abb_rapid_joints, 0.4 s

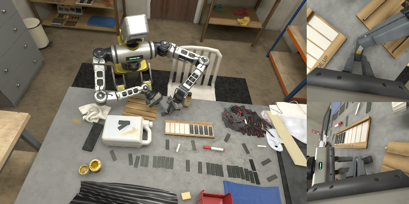R joints 72 11 -96 111 20 -64 121, 415 138 758, 59 55 -59, 11 -78 -61, 1. L joints 75 60 -86 111 -90 67 -33, 413 187 724, 5 -33 -94, -99 -13 0, 23. Torso joints 241. Base. Camera 1090 -158 1848, -56 18 -81, 25 97 4
T_ROB_R: MoveAbsJ [71.7,11.3,-95.9,111.2,19.9,-63.8,121.5], vmax, fine, tool0;
T_ROB_R: g_MoveTo 1.4;
T_ROB_L: MoveAbsJ [74.9,59.8,-86.1,111.4,-89.8,67.5,-33.1], vmax, fine, tool0;
T_ROB_L: g_MoveTo 22.7;
Set_torso [241.0];
Set_base [0.0,0.0,0.0];

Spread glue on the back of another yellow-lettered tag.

T_ROB_R: MoveAbsJ [71.1,7.7,-96.0,108.3,20.1,-64.2,121.6], vmax, fine, tool0;
T_ROB_R: g_MoveTo 0.2;
T_ROB_L: MoveAbsJ [74.9,59.7,-86.1,111.3,-89.8,67.4,-33.2], vmax, fine, tool0;
T_ROB_L: g_MoveTo 0.0;
Set_base [-0.1,0.0,0.0];
